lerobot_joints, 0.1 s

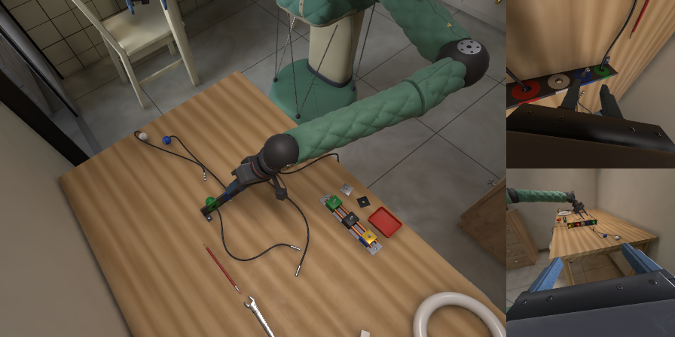R joints 33 68 -28 122 -52 36 -59, 680 -247 948, 35 92 -16, 93 -32 18, 110. L joints 93 67 -96 88 -75 48 92, 904 501 834, 50 -39 -77, 81 -10 58, 36. Torso joints 477. Camera 1079 892 1642, -27 -43 -86, -74 66 -10
{"right_j1.pos": 33.1, "right_j2.pos": 67.8, "right_j3.pos": -28.2, "right_j4.pos": 122.4, "right_j5.pos": -52.5, "right_j6.pos": 36.3, "right_j7.pos": -59.2, "right_grip.pos": 100, "left_j1.pos": 92.6, "left_j2.pos": 67.1, "left_j3.pos": -96.3, "left_j4.pos": 88.4, "left_j5.pos": -75.3, "left_j6.pos": 48.5, "left_j7.pos": 92.4, "left_grip.pos": 33, "t1.pos": 476.9}

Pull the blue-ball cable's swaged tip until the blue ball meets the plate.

{"right_j1.pos": 33.1, "right_j2.pos": 67.8, "right_j3.pos": -28.2, "right_j4.pos": 122.3, "right_j5.pos": -52.5, "right_j6.pos": 36.3, "right_j7.pos": -59.3, "right_grip.pos": 100, "left_j1.pos": 87.8, "left_j2.pos": 67.5, "left_j3.pos": -93.9, "left_j4.pos": 86.7, "left_j5.pos": -67.7, "left_j6.pos": 44.4, "left_j7.pos": 85.0, "left_grip.pos": 33, "t1.pos": 477.0}
